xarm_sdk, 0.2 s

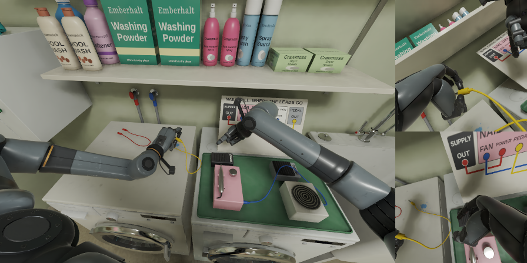R 594 72 168, -41 66 -63, 75 -14 -64, 17, tips 17 23 124, 26 69 125, 6 44 75, -13 41 67. L 561 264 163, 73 -3 -69, -69 1 -73, 2, tips 16 -32 107, 25 -55 108, 6 -45 63, -14 -42 56. Base. Camera 130 26 628, 71 23 -66, 31 -95 0
right.set_servo_cartesian([594.2, 71.8, 167.6, -134.4, -26.2, 55.0])
right.set_gripper_position(151)
right.move_thumb(16.5, 23.1, 123.5)
right.move_index(25.6, 69.5, 124.7)
right.move_middle(5.6, 43.9, 74.8)
right.move_ring(-13.1, 40.5, 66.7)
left.set_servo_cartesian([561.2, 264.3, 162.8, -133.3, -0.5, -91.7])
left.set_gripper_position(19)
left.move_thumb(16.4, -31.7, 106.9)
left.move_index(24.7, -55.4, 108.0)
left.move_middle(5.6, -45.2, 63.3)
left.move_ring(-13.5, -42.3, 56.1)
base.move(0.0, 0.0, 0.0)

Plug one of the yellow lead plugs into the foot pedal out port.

right.set_servo_cartesian([587.7, 132.8, 174.6, -127.9, -24.5, 51.7])
right.set_gripper_position(150)
right.move_thumb(16.6, 23.0, 123.5)
right.move_index(25.4, 69.5, 124.7)
right.move_middle(5.6, 43.9, 74.1)
right.move_ring(-13.1, 40.5, 66.0)
left.set_servo_cartesian([561.1, 264.2, 162.9, -133.3, -0.6, -91.7])
left.set_gripper_position(1)
left.move_thumb(18.2, -37.7, 104.7)
left.move_index(24.3, -49.9, 105.0)
left.move_middle(5.6, -45.3, 63.2)
left.move_ring(-13.4, -42.4, 56.0)
